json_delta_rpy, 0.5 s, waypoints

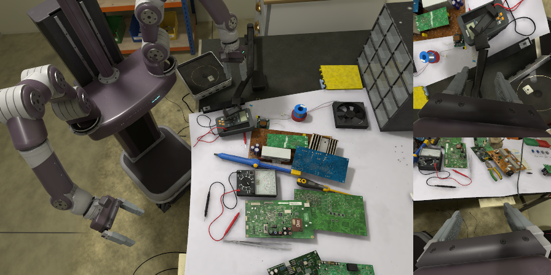R 503 -291 912, 69 35 -63, 64 -71 30, 94. L 309 373 906, 32 -11 -94, -90 -34 -27, 60. Camera 856 -208 1777, -42 29 -86, 69 72 -9

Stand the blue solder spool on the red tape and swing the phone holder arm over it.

{"right": {"position": {"x": 0.2, "y": 0.1, "z": -0.1}, "rotation": {"roll": 0.1, "pitch": 0.0, "yaw": 0.0}}, "left": {"position": {"x": 22.1, "y": -8.2, "z": -69.0}}}
